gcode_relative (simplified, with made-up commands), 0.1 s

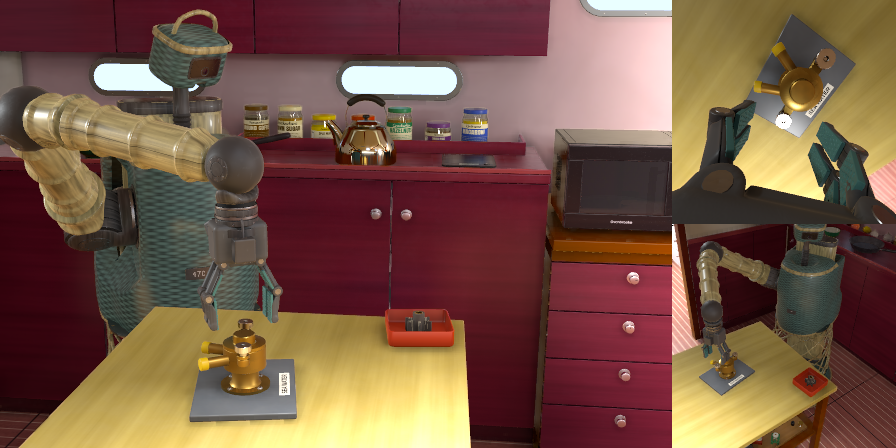R 880 -54 151, 2 1 -100, 0 100 1, 79. Base. Camera 2113 -327 610, -92 32 -24, 33 94 0

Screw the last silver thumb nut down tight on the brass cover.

G91 G1 X-12.2 Y-2.7 Z15.7 A1.0 B-3.9 C-0.1 S88.2
